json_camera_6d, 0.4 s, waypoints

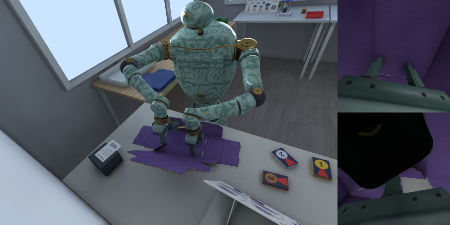R -30 154 884, 5 90 44, -38 42 -82, 0. L 133 175 866, 16 75 65, 41 -65 65, 59. Base. Camera 1508, -15 -74 -65
{"right": {"position": [-0.030, 0.154, 0.884], "rotation": [0.924, 0.125, -0.361, -0.378, 0.423, -0.823], "gripper": 0.000}, "left": {"position": [0.133, 0.175, 0.866], "rotation": [-0.900, -0.161, 0.404, 0.406, -0.645, 0.647], "gripper": 0.059}, "base": [0.000, 0.000, 0.000]}

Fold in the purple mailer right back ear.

{"right": {"position": [-0.089, 0.137, 0.896], "rotation": [0.925, 0.121, -0.361, -0.378, 0.413, -0.829], "gripper": 0.015}, "left": {"position": [0.135, 0.180, 0.871], "rotation": [-0.900, -0.160, 0.405, 0.406, -0.645, 0.648], "gripper": 0.060}, "base": [0.000, 0.000, -0.001]}
